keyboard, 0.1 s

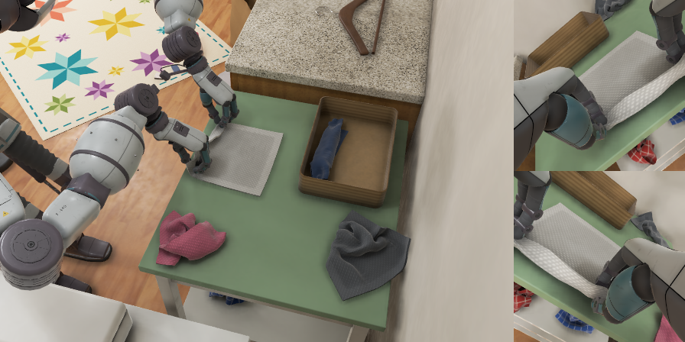R -183 1049 927, 1 100 0, 97 -1 -23, 0, tips 21 48 152, 30 70 154, 6 69 153. L -120 1049 1104, 0 100 0, -90 0 43, 0, tips 21 -52 152, 29 -69 154, 6 -66 153. Camera 1079, 0 76 65, 100 1 0

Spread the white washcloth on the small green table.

R> a1 s1 e1 l1 x1 L> k1 l1
